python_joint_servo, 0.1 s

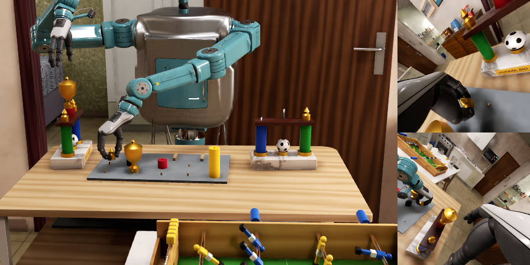R joints 85 70 -42 122 76 -98 44, 462 -329 317, 0 0 -100, 100 0 0, 96, tips 15 -12 123, 21 106 124, 4 106 125. L joints 87 -12 -94 39 71 -44 23, 629 -119 53, 0 -1 -100, -82 58 0, 17, tips 15 -28 124, 24 -61 125, 6 -60 125. Torso joints 267. Base. Camera 2275 473 617, -94 -18 -27, -19 98 -1
right.servo_j([1.492, 1.216, -0.728, 2.126, 1.332, -1.703, 0.770])
right.gripper.move(0.096)
right.move_thumb(0.015, -0.012, 0.123)
right.move_index(0.021, 0.106, 0.124)
right.move_middle(0.004, 0.106, 0.125)
left.servo_j([1.520, -0.205, -1.648, 0.675, 1.231, -0.773, 0.399])
left.gripper.move(0.017)
left.move_thumb(0.015, -0.028, 0.124)
left.move_index(0.024, -0.061, 0.125)
left.move_middle(0.006, -0.060, 0.125)
torso.move(0.267)
base.move(0.000, 0.000, 0.000)

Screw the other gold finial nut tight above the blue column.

right.servo_j([1.492, 1.215, -0.728, 2.127, 1.332, -1.705, 0.771])
left.servo_j([1.612, -0.055, -1.622, 0.942, 1.211, -0.871, 0.499])
left.gripper.move(0.002)
left.move_thumb(0.016, -0.040, 0.121)
left.move_index(0.023, -0.055, 0.124)
left.move_middle(0.006, -0.056, 0.123)
